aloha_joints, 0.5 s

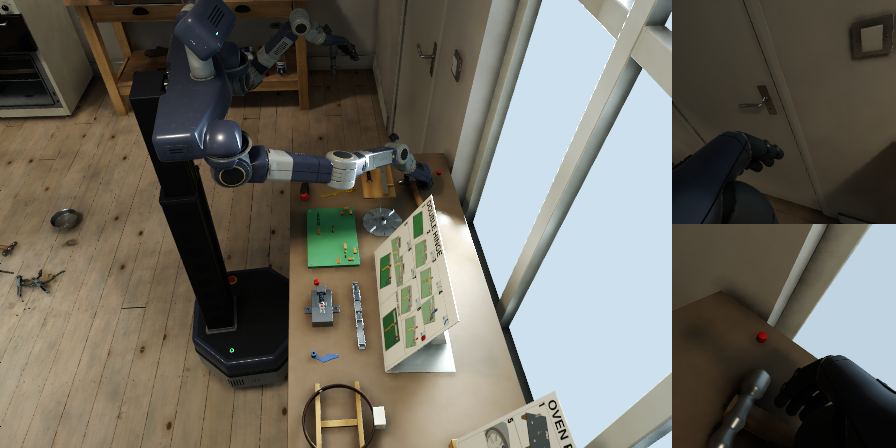R joints -6 75 -107 30 78 -34 50, 693 48 887, -3 19 -98, 100 6 -2, 33, tips 15 23 124, 22 71 125, 4 71 125, -12 71 121, -27 73 109. L joints 76 64 -47 107 52 -91 44, 487 421 1173, 28 -21 -93, -82 -56 -12, 96, tips 15 12 123, 21 -106 124, 4 -106 125, -13 -107 122, -28 -104 102. Torso joints 652. Base. Camera 218 -1193 2077, 10 67 -74, 99 -14 0
[1.333, 1.122, -0.814, 1.864, 0.908, -1.586, 0.767, 1.00, 0.015, 0.012, 0.123, 0.021, -0.106, 0.124, 0.004, -0.106, 0.125, -0.013, -0.107, 0.122, -0.028, -0.104, 0.102, -0.107, 1.317, -1.873, 0.521, 1.353, -0.599, 0.877, 0.35, 0.015, 0.023, 0.124, 0.022, 0.071, 0.125, 0.004, 0.071, 0.125, -0.012, 0.071, 0.121, -0.027, 0.073, 0.109, 0.652, 0.000, 0.000, 0.000]

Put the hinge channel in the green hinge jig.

[1.332, 1.123, -0.813, 1.863, 0.909, -1.586, 0.767, 1.00, 0.015, 0.012, 0.123, 0.021, -0.106, 0.124, 0.004, -0.106, 0.125, -0.013, -0.107, 0.122, -0.028, -0.104, 0.102, -0.039, 1.457, -1.881, 0.681, 1.376, -0.706, 0.926, 0.35, 0.015, 0.022, 0.124, 0.021, 0.071, 0.125, 0.004, 0.070, 0.125, -0.012, 0.071, 0.121, -0.027, 0.074, 0.109, 0.651, 0.000, 0.000, 0.000]
